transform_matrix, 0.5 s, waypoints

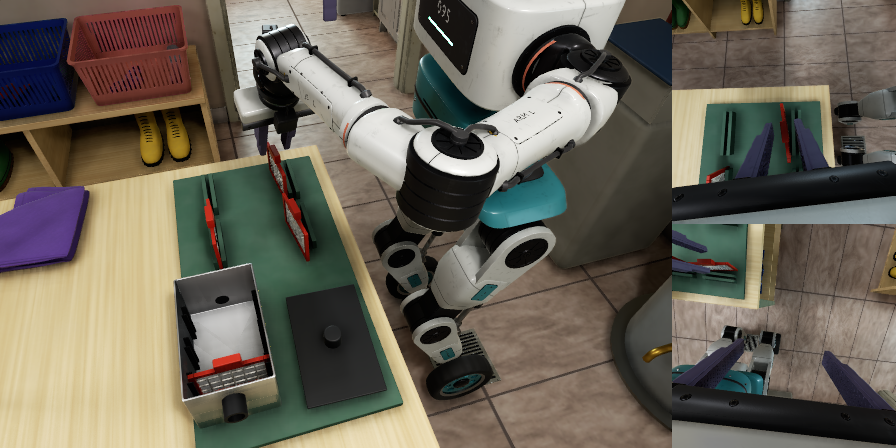R 300 -221 274, 0 0 -100, 0 -100 0, 128. L 446 1 117, 6 -42 -90, -99 -15 0, 35. Base. Camera 513 690 669, -17 -64 -75, -97 26 1
right matrix: 1.000 -0.001 0.001 0.300 -0.001 -1.000 0.001 -0.221 0.001 -0.001 -1.000 0.274; gripper: 0.128
left matrix: 0.132 -0.989 0.064 0.446 -0.895 -0.147 -0.421 0.001 0.425 -0.002 -0.905 0.117; gripper: 0.035
base: 0.000 0.000 0.000

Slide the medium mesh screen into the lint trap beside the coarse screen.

left matrix: 0.132 -0.989 0.064 0.447 -0.895 -0.147 -0.421 0.001 0.425 -0.002 -0.905 0.092; gripper: 0.000
